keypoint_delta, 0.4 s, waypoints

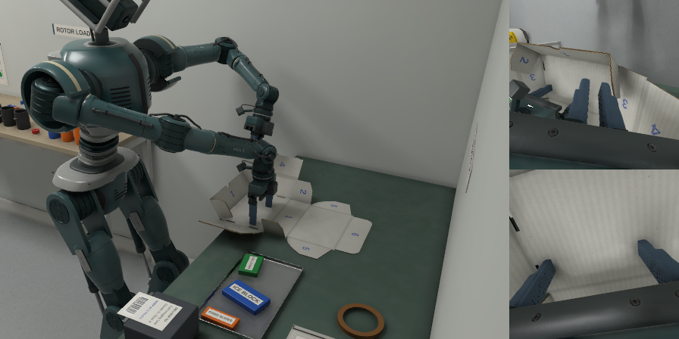R 42 778 1297, -1 100 0, 43 0 90, 110. L 11 657 1481, -22 90 -38, 56 43 71, 14. Base. Camera 1592, 1 44 90, 100 -3 0

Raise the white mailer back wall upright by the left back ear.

R499516500498499496499499505 L538493475541522531445482491 B500500500
